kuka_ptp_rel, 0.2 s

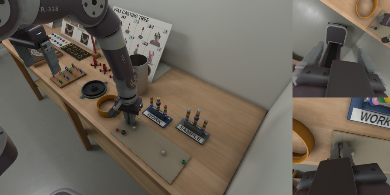R joints 14 55 35 75 -1 15 -15, 441 -285 21, -1 0 -100, 3 -100 0, 12. L joints -40 23 8 109 0 39 40, 347 -54 293, 0 0 -100, 0 -100 0, 94. Torso joints 870. Base. Camera 50 -518 592, 66 27 -70, 37 -93 -1

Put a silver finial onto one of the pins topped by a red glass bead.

R: PTP_REL {A1 0.05, A2 -3.45, A3 0.13, A4 2.40, A5 -0.11, A6 0.66, A7 -0.95}
R: GRIP(9.2)
L: PTP_REL {A1 -0.01, A2 -0.05, A3 0.01, A4 0.06, A5 0.00, A6 -0.03, A7 0.01}
